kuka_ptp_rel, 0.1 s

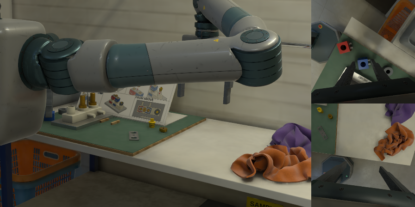R joints 115 78 -91 124 -72 107 -131, 417 -433 220, 0 0 -100, 0 -100 0, 128. L joints 101 48 -108 118 -88 78 18, 532 244 43, 0 0 -100, 76 65 0, 61. Torso joints 546. Base. Camera -775 -967 495, 84 49 -23, 51 -86 4

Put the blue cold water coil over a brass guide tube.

L: PTP_REL {A1 -0.02, A2 -0.13, A3 0.02, A4 -0.08, A5 0.04, A6 0.03, A7 0.05}
L: GRIP(21.3)
